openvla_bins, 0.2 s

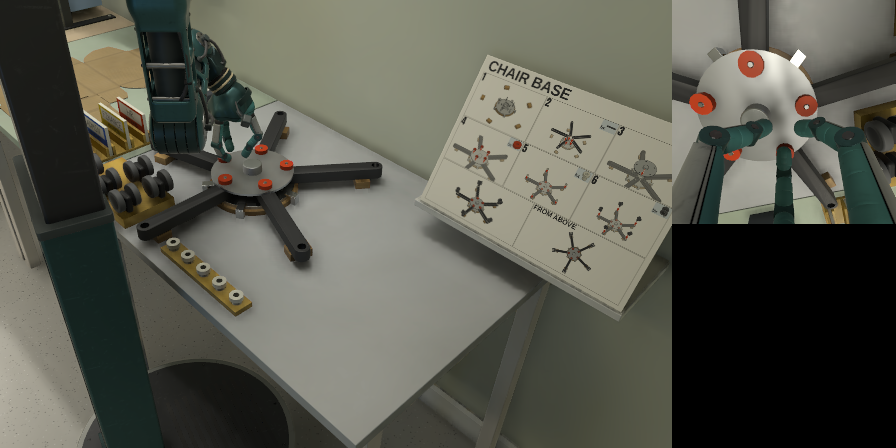R -226 -162 1403, -4 79 61, -100 -5 1, 30, tips 0 -24 152, 19 11 151, -21 12 152. Base. Camera 1640, 4 -79 -61

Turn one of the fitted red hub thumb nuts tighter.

139 113 142 130 104 110 59 128 127 129 128 128 128 128 128 128 128 128 128
